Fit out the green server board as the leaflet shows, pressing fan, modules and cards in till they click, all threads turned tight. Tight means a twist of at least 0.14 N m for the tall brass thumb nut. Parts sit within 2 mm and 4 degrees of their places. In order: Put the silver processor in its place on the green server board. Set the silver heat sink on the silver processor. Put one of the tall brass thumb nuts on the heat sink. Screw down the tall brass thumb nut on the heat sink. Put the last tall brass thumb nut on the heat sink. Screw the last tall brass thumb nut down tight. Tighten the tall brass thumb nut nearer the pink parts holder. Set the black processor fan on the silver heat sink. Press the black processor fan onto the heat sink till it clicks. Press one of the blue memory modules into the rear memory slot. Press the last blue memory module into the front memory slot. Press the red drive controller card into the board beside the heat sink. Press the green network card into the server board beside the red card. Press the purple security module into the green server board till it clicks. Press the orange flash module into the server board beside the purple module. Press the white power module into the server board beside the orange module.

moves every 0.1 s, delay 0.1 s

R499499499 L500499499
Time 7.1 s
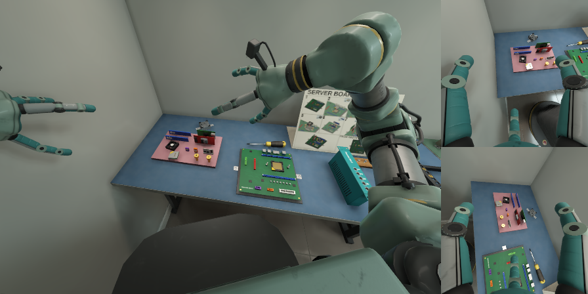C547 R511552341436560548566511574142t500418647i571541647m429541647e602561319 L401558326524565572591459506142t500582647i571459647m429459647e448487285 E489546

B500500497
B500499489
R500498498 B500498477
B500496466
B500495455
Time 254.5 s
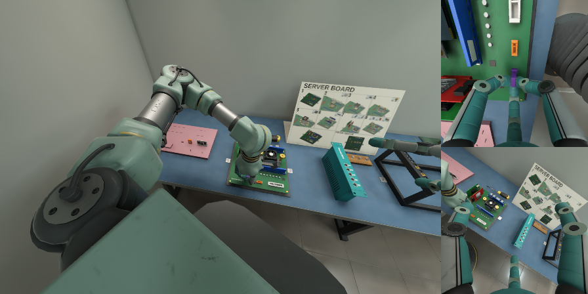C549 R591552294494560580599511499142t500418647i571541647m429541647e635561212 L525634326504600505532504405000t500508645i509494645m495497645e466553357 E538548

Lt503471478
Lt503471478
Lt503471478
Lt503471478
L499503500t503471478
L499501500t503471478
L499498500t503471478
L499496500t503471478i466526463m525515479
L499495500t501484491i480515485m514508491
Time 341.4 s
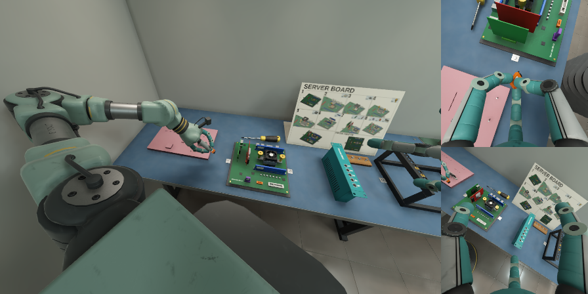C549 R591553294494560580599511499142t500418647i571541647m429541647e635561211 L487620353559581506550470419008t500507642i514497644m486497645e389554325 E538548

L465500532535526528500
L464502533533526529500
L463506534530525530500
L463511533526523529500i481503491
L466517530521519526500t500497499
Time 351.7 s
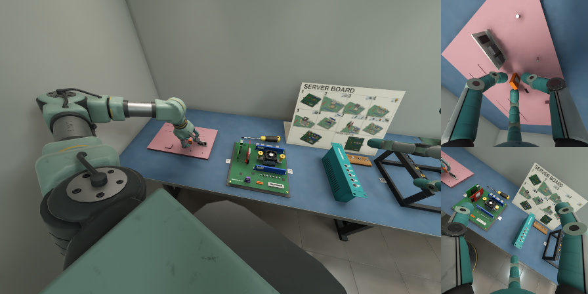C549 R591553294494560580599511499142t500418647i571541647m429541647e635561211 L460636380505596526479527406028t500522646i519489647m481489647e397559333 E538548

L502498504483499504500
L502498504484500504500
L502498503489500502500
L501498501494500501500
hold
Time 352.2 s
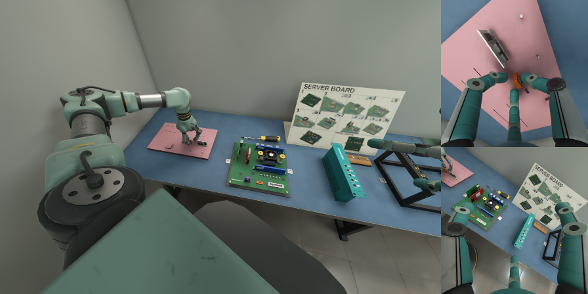C549 R591553294494560580599511499142t500418647i571541647m429541647e635561211 L460636382500600502478502403028t500522646i519489647m481489647e405561339 E538548

hold
hold
hold
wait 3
Lt500495500i495503500m504503500
hold
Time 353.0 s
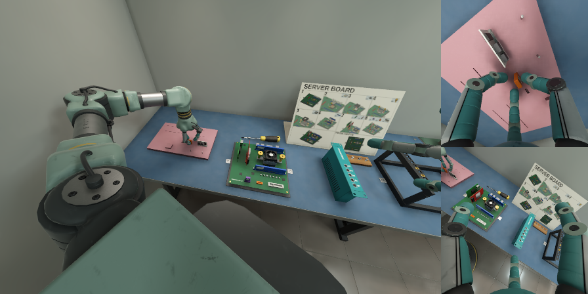C549 R591553294494560580599511499142t500418647i571541647m429541647e635561211 L460636382500600501478501402028t500522646i519489647m481489647e406561339 E538548

Lt500495500i495503500m504503500
Lt500495500i495503500m505503500
Lt500495500i495503500
Lt500497500i495503500m505502500
Lt500501500i495503500m505503500
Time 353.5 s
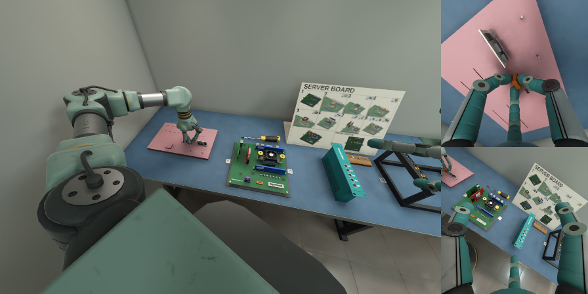C549 R591553294494560580599511499142t500418647i571541647m429541647e635561211 L460636382500600501478501402015t500516647i513492647m486492647e406561339 E538548

Li499501499
Lt500498499i498502498m501501499
Lt500493498i495503497m503502498
Lt500492497i494504497m504503497
hold
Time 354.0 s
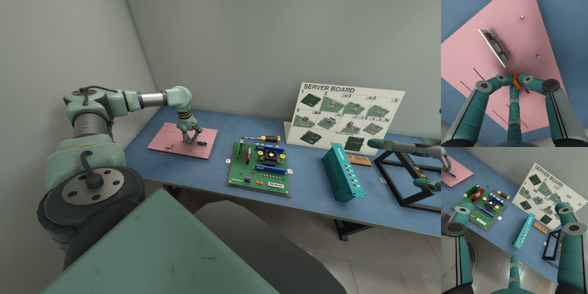C549 R591553294494560580599511499142t500418647i571541647m429541647e635561211 L460636382500600501478501402009t500515647i509494647m490494647e406561339 E538548

Li495504497m505503497
hold
Lt500495498
hold
hold
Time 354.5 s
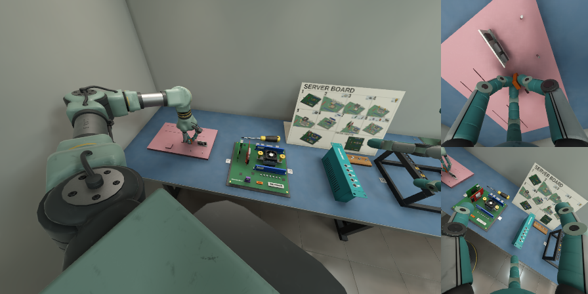C549 R591553294494560580599511499142t500418647i571541647m429541647e635561211 L460636382500600500478500402007t500514647i507494646m492494646e406561339 E538548

hold
Lt500492496i493506495m506505496
L500499498t500485492i484511489m515510490
L500499497t500477486i474517479m524515480
L499499497t500475484i473518476m526516477
Lm525516478
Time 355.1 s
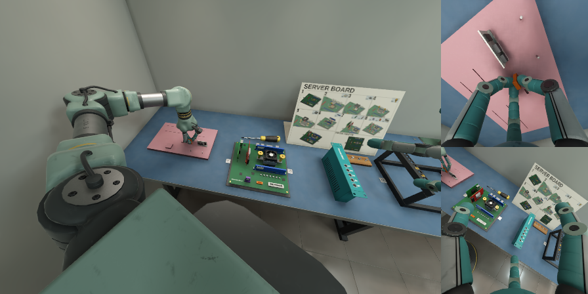C549 R591553294494560580599511499142t500418647i571541647m429541647e635561211 L460636382500600500478501402003t500513646i505495645m494495644e406561339 E538548

Li474517477
L500499498
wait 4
L500498498
hold
hold
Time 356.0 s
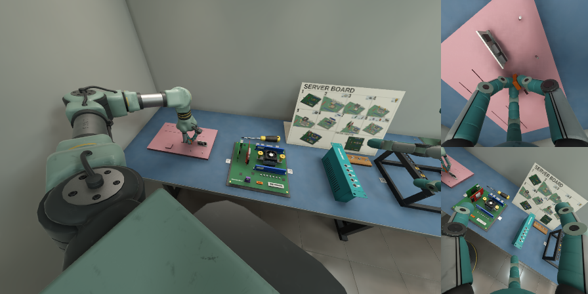C549 R591553294494560580599511499142t500418647i571541647m429541647e635561211 L460636381500600501478501402002t500513646i505495645m494495644e405561339 E538548

Lt500467476i466522462m533521465
Lt500465474i464523458m535522461
Lt500465473i464523457m535522460
Lm535522460
hold
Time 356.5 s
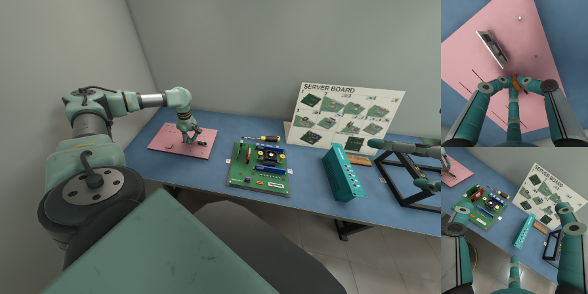C549 R591553294494560580599511499142t500418647i571541647m429541647e635561211 L460636381500600501478501402002t500512645i504495645m495495644e405561339 E538548

Li464524457
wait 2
L501496499
L501493499
L501491499
L500490498
L500490498
L500490499
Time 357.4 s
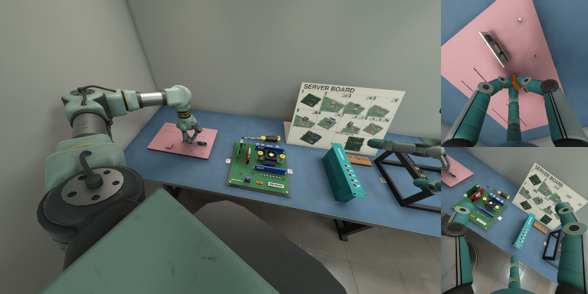C549 R591553294494560580599511499142t500418647i571541647m429541647e635561211 L460634381500600501478501402002t500512645i504495645m495495644e405561339 E538548

L500493499
hold
hold
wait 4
L501488498502500500500
L504477496504500500500
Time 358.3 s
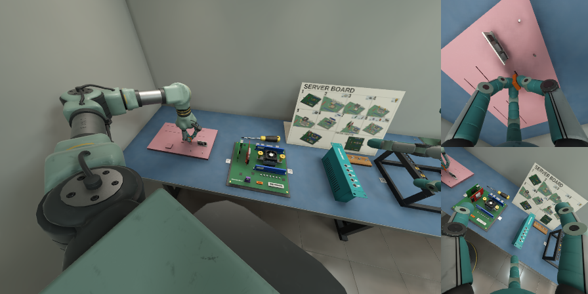C549 R591553294494560580599511499142t500418647i571541647m429541647e635561211 L460632381500600501478501402002t500512645i504495645m495495644e405560339 E538548

L514465488509500500500
L527462478514500499500
L541469467519500497500
L551479459521500495500
L558490454518500494500
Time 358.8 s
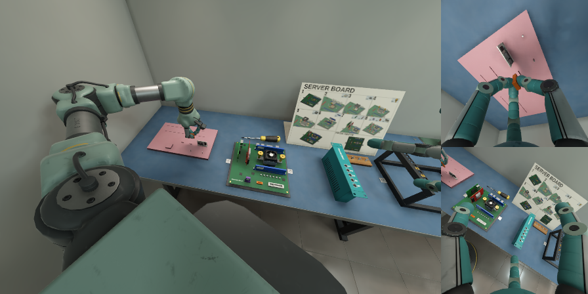C549 R591553294494560580599511499142t500418647i571541647m429541647e635561211 L468621376501599515478515403002t500512645i504495645m495495644e403558338 E538548

L561495454512501493500
L561498454505501493500e544508527
L561499455498501494500e554504529
L560498455494500495500e561503528
L560498455493500497500
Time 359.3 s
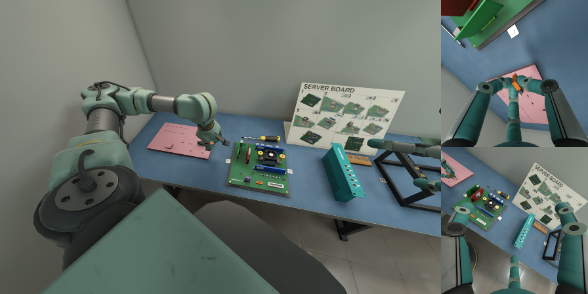C549 R591553294494560580599511499142t500418647i571541647m429541647e635561211 L490618360509595531479532408002t500512645i504495645m495495644e417560347 E538548

L560498455493500497500
L561499455494501497500
L561499455492501499500
L560500457491500502500
L556505459488500506500
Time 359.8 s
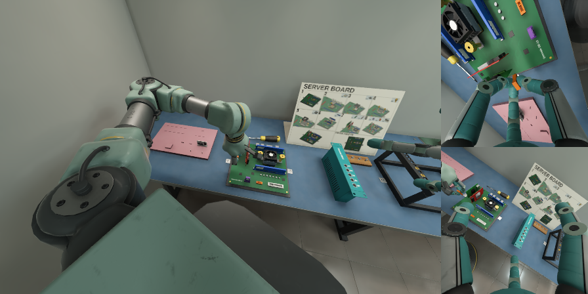C549 R591553294494560580599511499142t500418647i571541647m429541647e635561211 L518619340514597521480523405002t500512645i504495645m495495644e446561356 E538548

L550511464488500509500
L539519471489500510500e559512494
L528525479491500509500
L516527488494500506500
L508523494496500504500
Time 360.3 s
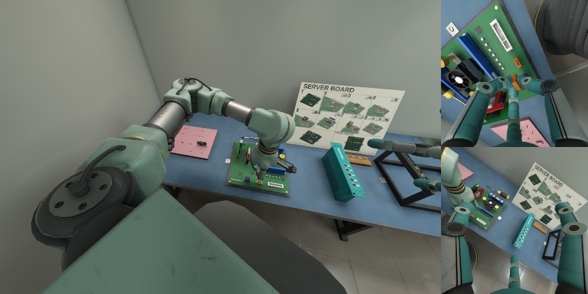C549 R591553294494560580599511499142t500418647i571541647m429541647e634561211 L536623326504600507479507403002t500512645i504495645m495495644e474562355 E538548

L502515498
L500507499
hold
hold
hold
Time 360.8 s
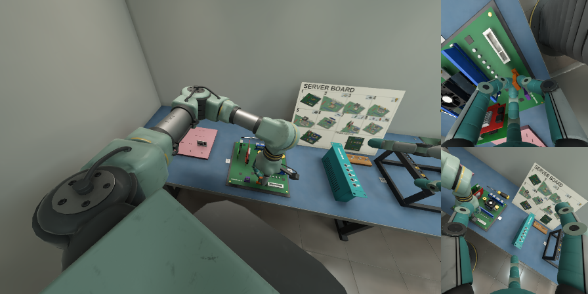C549 R591552294494560580599511499142t500418647i571541647m429541647e634561211 L540631324499600502479502402002t500512645i504495645m495495644e478567354 E538548

hold
hold
L498499500
L498499501
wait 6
L498499499
L498501499500499499500
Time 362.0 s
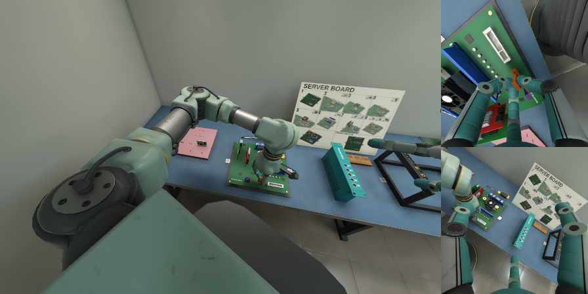C549 R591553294494560580599511499142t500418647i571541647m429541647e634561211 L540631324499600502479502402002t500512645i504495645m495495644e478567354 E538548

hold
L499502499
L499501499
L499502499
L499502499
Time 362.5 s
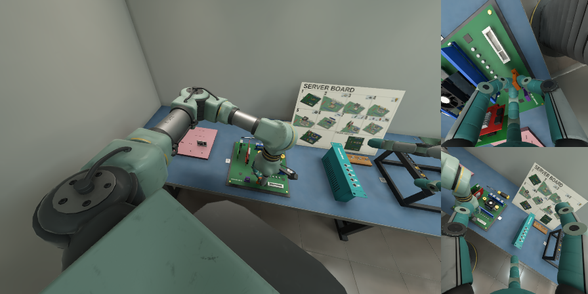C549 R591552294494560580599511499142t500418647i571541647m429541647e634561211 L539632324499600502480502402002t500512645i504495645m495495644e477567354 E538548

L499503499
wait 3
L499503499
L499504499
L500505499
L500505499
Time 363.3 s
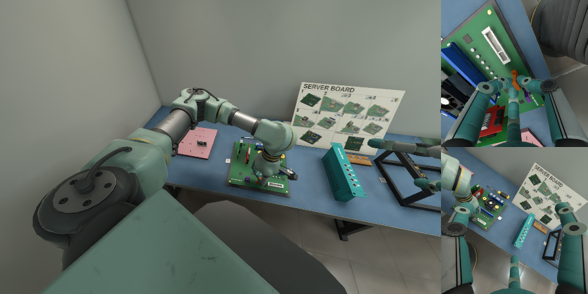C549 R591552294494560580599511499142t500418647i571541647m429541647e634561211 L540633324500600502479502402002t500512645i504495644m495495644e477568354 E538548

hold
L499505499
hold
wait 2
L498505500
L498506500
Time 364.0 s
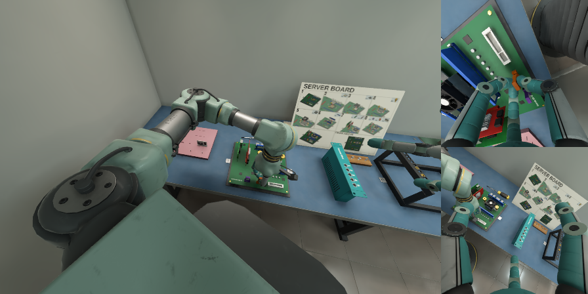C549 R591553294494560580599511499142t500418647i571541647m429541647e635561211 L540633324500600502479502402001t500512645i504495644m495495644e478568354 E538548

L497507500
L498508500t500466474
L498509500
L498509500
hold
hold
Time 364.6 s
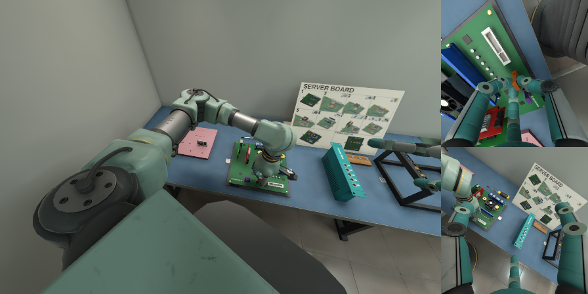C549 R591552294494560580599511499142t500418647i571541647m429541647e635561212 L540633325500600502479502402001t500512645i504495644m495495644e477569354 E538548

hold
hold
Li464524458
hold
hold
L497510499
L497512499
L497513499
L497514499
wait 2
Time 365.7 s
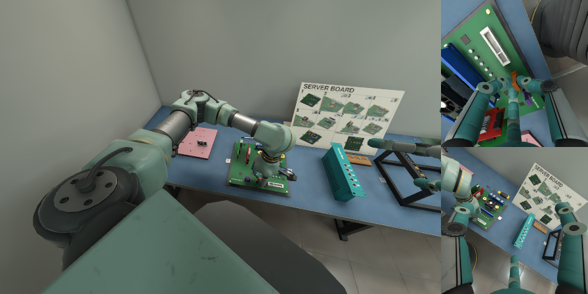C549 R591552295494560580599511499142t500418647i571541647m429541647e635561212 L540634325500600502479502402001t500511645i504494644m495494643e477570354 E538548

hold
L498508500
L498503500
L498499500
L499495500e500500500
L499495500
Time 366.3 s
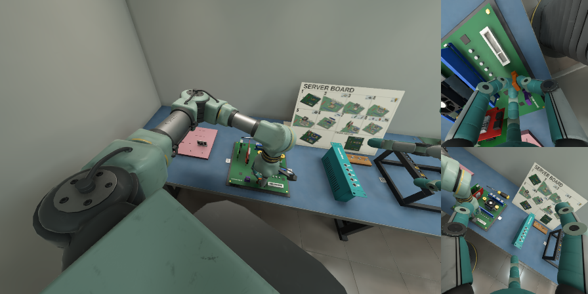C549 R591553295494560580599511499142t500418647i571541647m429541647e634561212 L540634324500600502479502402001t500512645i504494644m495494644e477569354 E538548

hold
hold
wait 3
L499497500t500473482i470520471m529519473
L499498500t500490495i488508492m511507493
Lt500501500i501500500m499500500
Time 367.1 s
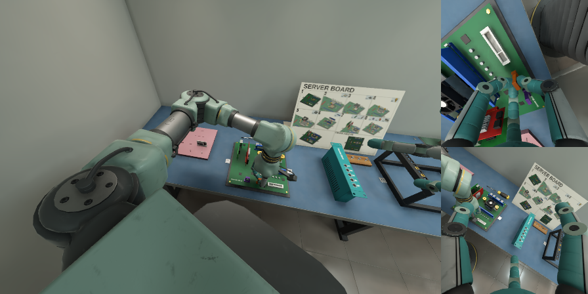C549 R591553294494560580599511499142t500418647i571541647m429541647e634561211 L539634324499600502479502402002t500512645i504495645m495495644e477570354 E538548

Lt500502500i501499500m499499500
Lt500502499i502499499m498499499
Lt500502499i502499499m498499499
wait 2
Lt500499500i502499500m498499500
Lt500500501i506498502m496499502
L499498499i506499502m495499502
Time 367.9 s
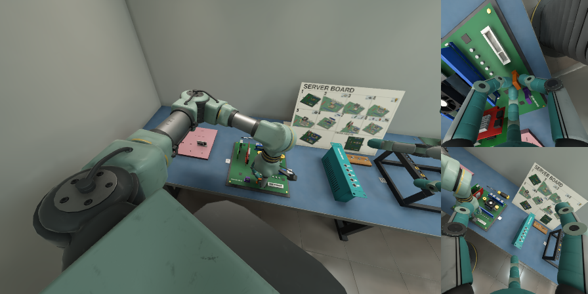C549 R591553294494560580599511499142t500418647i571541647m429541647e634561211 L539634324499600502480502402011t500517645i508492645m491492644e477570354 E538548

L499491499t500501501i505499501m495499502
L497484500i503500501
L489478503503500497500t500501500
L477477507506500493500t500504501i504498501m496498501
L460479512508500491500t500504500
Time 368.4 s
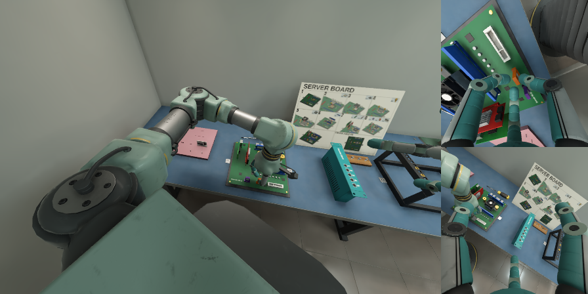C549 R591553294494560580599511499142t500418647i571541647m429541647e634561211 L539630325500600503480503402018t500517646i515491647m486491646e476566354 E538548

L444483517509500491500e431494506
L433488521505500496500t500501500e423496501
L429493524501500501500m499500500e422497495
L430496529499500504500e423496489
L433498534499501504500e422495484
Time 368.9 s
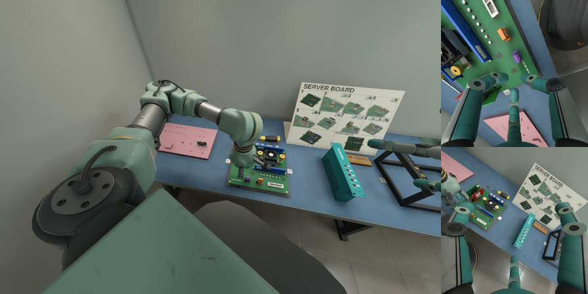C549 R591553294494560580599511499142t500418647i571541647m429541647e635561211 L518624332509599511480513403026t500521647i518489647m482489647e450563356 E538548

L438498541503501502500e425496479
L444499548508500500500
L450499554511500500500
L456500559510500500500
L463502559502500502500
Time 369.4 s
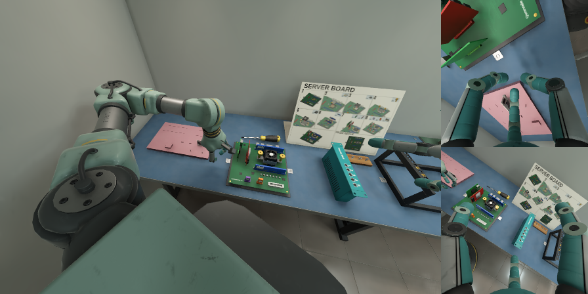C549 R591552294494560580599511499142t500418647i571541647m429541647e635561211 L494623348507599515479516404026t500521647i518489647m482489647e419561348 E538548

L468503557493500504500
L473504550487500505500
L477506541485501504500
L483508529487501503500
L488509518491500502500
